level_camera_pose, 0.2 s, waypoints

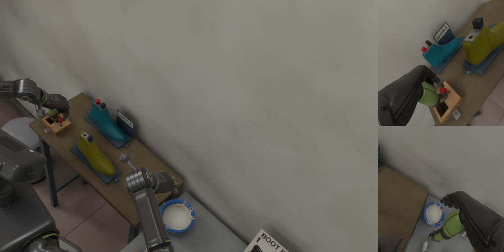R 105 1230 687, -1 100 -1, 77 1 64, 86, tips 15 -4 124, 21 97 126, 3 97 126, -12 98 122, -28 98 106. L -291 1348 1046, 0 100 0, -88 0 -48, 5, tips 15 -32 124, 16 -59 126, 7 -44 64, -9 -41 57, -21 -40 52. Camera 1419, 14 77 62, 98 -17 0
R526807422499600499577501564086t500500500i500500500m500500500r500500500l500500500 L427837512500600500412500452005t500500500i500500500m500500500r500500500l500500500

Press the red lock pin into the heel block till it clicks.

R526807422499600499577501564087 L431829508500600500412500452000t501485495i502515494m500499499r499499499
